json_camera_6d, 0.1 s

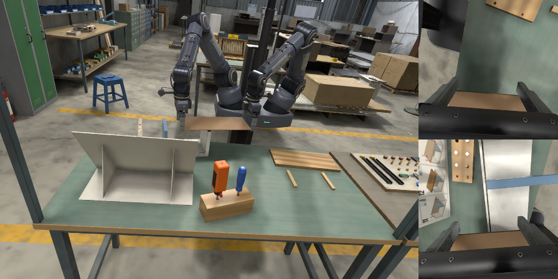R -134 -76 1113, -10 87 49, -22 -50 84, 104. L 194 -80 1198, -11 86 50, 22 51 -83, 104. Base. Camera 682, 11 -86 -49
{"right": {"position": [-0.134, -0.076, 1.113], "rotation": [-0.970, 0.029, -0.243, -0.224, -0.499, 0.837], "gripper": 0.104}, "left": {"position": [0.194, -0.080, 1.198], "rotation": [0.969, -0.021, 0.247, 0.224, 0.508, -0.832], "gripper": 0.104}, "base": [0.000, 0.000, 0.000]}

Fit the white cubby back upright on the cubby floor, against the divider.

{"right": {"position": [-0.127, -0.075, 1.115], "rotation": [-0.971, 0.043, -0.234, -0.223, -0.503, 0.835], "gripper": 0.104}, "left": {"position": [0.188, -0.082, 1.195], "rotation": [0.966, -0.003, 0.257, 0.224, 0.503, -0.835], "gripper": 0.104}, "base": [-0.002, -0.008, 0.000]}
